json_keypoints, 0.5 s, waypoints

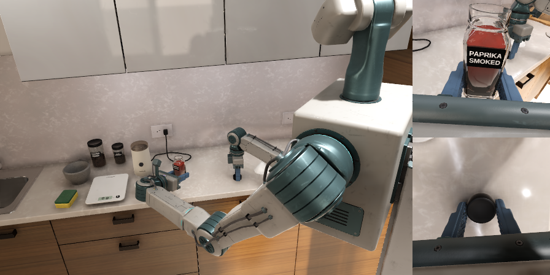R 602 -370 919, 0 0 -100, -61 80 0, 40. L 699 -92 1046, 5 -98 -21, -100 -5 1, 41. Camera -77 692 1730, 57 -70 -43, -79 -61 -5
{"right": {"points": [602.0, -369.4, 1039.4, 620.2, -393.6, 919.5, 583.8, -345.8, 919.3]}, "left": {"points": [693.6, 25.0, 1070.7, 668.5, -93.8, 1046.0, 729.9, -90.8, 1045.6]}}

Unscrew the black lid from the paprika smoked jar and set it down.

{"right": {"points": [601.1, -370.3, 1037.8, 625.4, -402.6, 917.9, 577.3, -338.1, 917.8]}, "left": {"points": [693.7, 24.9, 1071.6, 673.4, -93.6, 1046.8, 725.3, -91.1, 1046.5]}}
